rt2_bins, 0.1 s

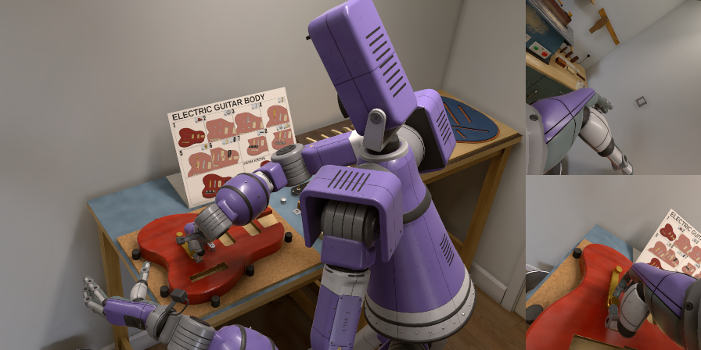R 472 90 64, 0 1 -100, 77 -64 0, 5, tips 17 32 106, 18 60 108, 7 45 63, -10 42 56. L 430 432 309, 72 -69 0, -69 -71 12, 96, tips 15 12 123, 21 -106 124, 4 -106 125, -13 -107 122. Base. Camera -185 1080 1181, 35 -74 -58, -89 -46 5

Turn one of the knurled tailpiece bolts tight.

0 128 128 128 128 128 116 255 128 128 128 128 128 128 128 128 128 128 128 128 128 128 128 128 128 128 0 128 128 128 128 128 128 128 128 128 128 128 128 128 128 128
